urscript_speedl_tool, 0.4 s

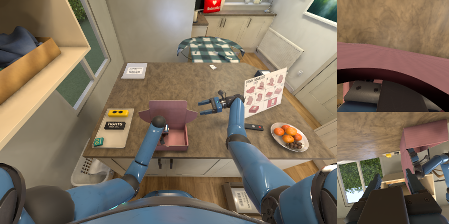R 215 611 516, -94 35 0, 0 0 -100, 70. L -51 754 410, 0 97 24, 100 0 0, 74. Base. Head 0 52. Camera 1686, 0 78 62, 100 0 0

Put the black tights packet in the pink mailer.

speedl(in_tool([0.000, 0.000, 0.000, 0.00, 0.00, 0.00]), a=5) # right
rq_move(64) # right
speedl(in_tool([0.033, -0.008, -0.139, 0.00, 0.00, 0.00]), a=5) # left
rq_move(55) # left
set_base([0.000, 0.000, 0.000])
set_head([0.00, 0.00])
